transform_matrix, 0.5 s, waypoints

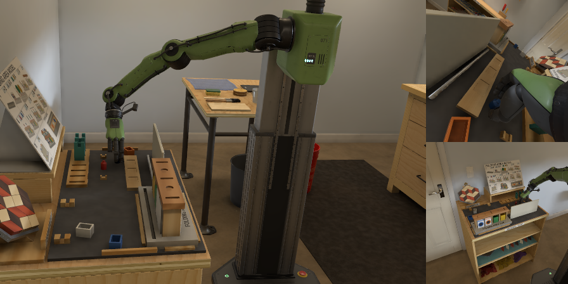R 59 -678 36, 0 0 -100, 100 7 0, 35, tips 15 22 124, 23 72 126, 6 72 125, -10 40 66. Base. Camera 1688 -620 701, -93 17 -34, 15 99 8
matrix: -0.068 0.998 0.000 0.059 0.998 0.068 0.000 -0.678 0.000 0.000 -1.000 0.036; gripper: 0.035; thumb: 0.015 0.022 0.124; index: 0.023 0.072 0.126; middle: 0.006 0.072 0.125; ring: -0.010 0.040 0.066
base: 0.000 0.000 0.000

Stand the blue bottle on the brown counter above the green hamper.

matrix: -0.069 0.998 0.001 0.060 0.998 0.069 0.000 -0.677 0.000 0.001 -1.000 0.032; gripper: 0.036; thumb: 0.015 0.021 0.125; middle: 0.006 0.072 0.126; ring: -0.010 0.040 0.065
